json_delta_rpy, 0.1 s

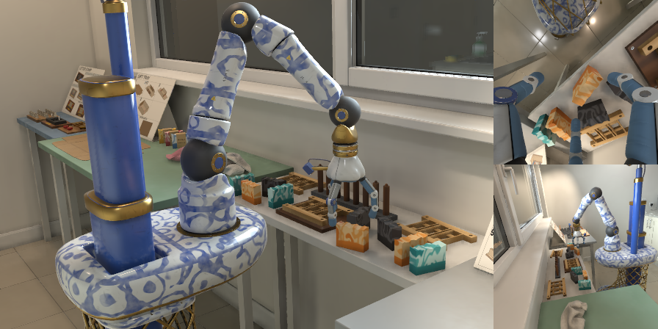R 338 -198 104, 0 -1 -100, 96 27 0, 108, tips 0 -62 147, 53 31 147, -54 31 147. Base. Camera -615 -1195 627, 53 80 -27, 82 -57 -5

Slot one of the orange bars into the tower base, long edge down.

{"arm": {"position": {"x": 0.0, "y": 0.0, "z": -4.5}, "rotation": {"roll": 0.0, "pitch": 0.0, "yaw": 0.3}}}
